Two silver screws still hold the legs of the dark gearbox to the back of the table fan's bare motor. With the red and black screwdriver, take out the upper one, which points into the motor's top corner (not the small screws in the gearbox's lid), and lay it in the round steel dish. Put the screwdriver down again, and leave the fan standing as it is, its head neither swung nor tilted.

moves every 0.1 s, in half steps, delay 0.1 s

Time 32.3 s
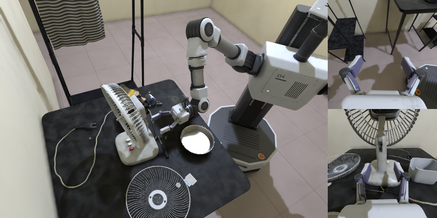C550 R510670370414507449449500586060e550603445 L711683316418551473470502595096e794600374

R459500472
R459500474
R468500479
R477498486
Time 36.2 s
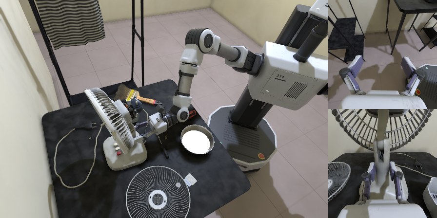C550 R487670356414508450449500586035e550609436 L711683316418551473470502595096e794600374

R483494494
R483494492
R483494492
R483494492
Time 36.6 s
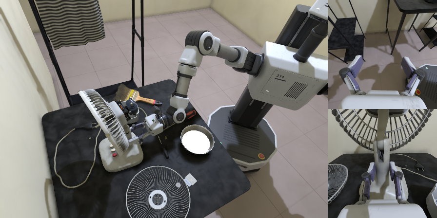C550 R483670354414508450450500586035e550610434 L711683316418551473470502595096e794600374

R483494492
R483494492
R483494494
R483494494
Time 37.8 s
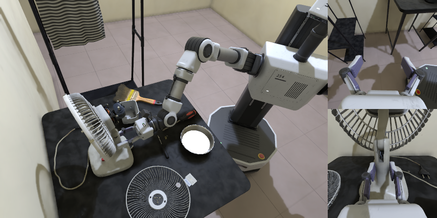C550 R474670350414507450450500586035e550615430 L711683316418551473470502595096e794600374

hold
R500494500
R496494498
R494494499
R492494497
R492494497
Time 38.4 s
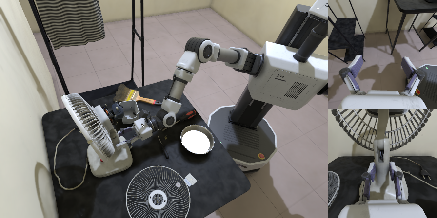C550 R472670349414507450450500586035e550615429 L711683316418551473470502595096e794600374

R492494497
R490494497
R488494497
R488494497
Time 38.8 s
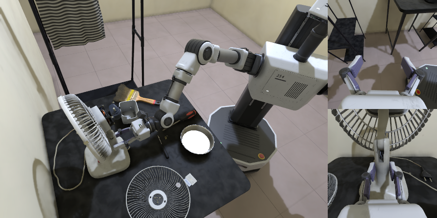C550 R470670348414508450449500586035e550616428 L711683316418551473470502595096e794600374

R488494497
R488494497
R485494495
R485494495
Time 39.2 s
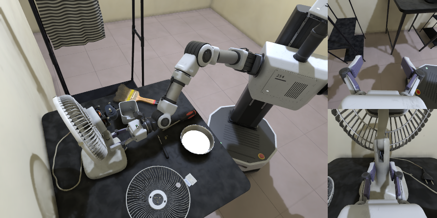C550 R467670347414508450449500586035e549618427 L711683316418551473470502595096e794601374

R483494496
R484494498
R482494498
R482494498
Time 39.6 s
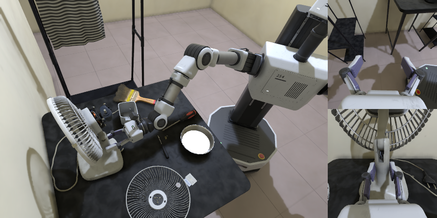C550 R463670346414508450449500586035e549620425 L711683316418551473470502595096e794600374

R482494496
R482494496
R480494496
R480494496
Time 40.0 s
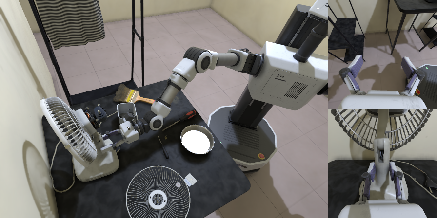C550 R459670345414508450449500586035e549623424 L711683316418551473470502595096e794600374

R478494496
R478494496
R476494498
R478494496
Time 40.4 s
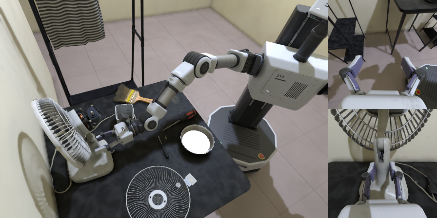C550 R454670343414508449449500586035e549628421 L711683316418551473470502595096e794601374

R476494496
R476494496
R478494498
R482494498
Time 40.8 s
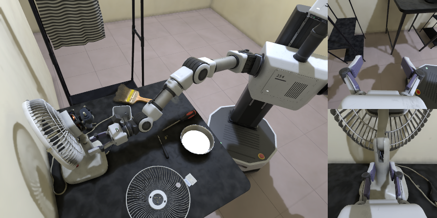C550 R448670342414508449449500586035e548634419 L711683316418551473470502595096e794601374

R488494499
R492494501
hold
hold
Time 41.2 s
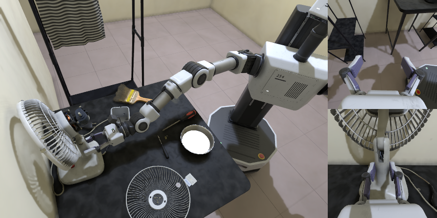C550 R445670341414508450449500586035e548638418 L711683316418551473470502595096e794601374

R502494502
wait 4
R500494502
R498492500
R496492500
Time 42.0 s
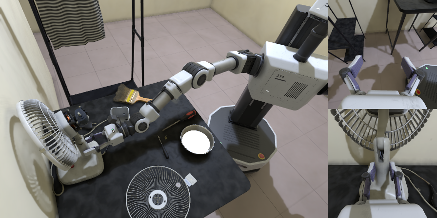C550 R445670341414507450450500586035e548639417 L711683316418551473470502595096e794601374

R496494500
R504496504500500500500
R508494503
R508494503500500500500
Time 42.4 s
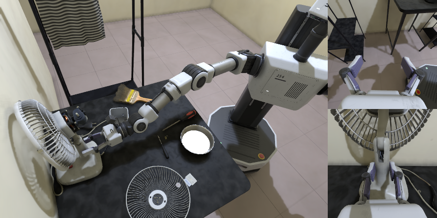C550 R444670341414507450450500586035e548641417 L711683316418551473470502595096e794601374

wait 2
R504494504
hold
R504494504498500502500
R502492502
hold
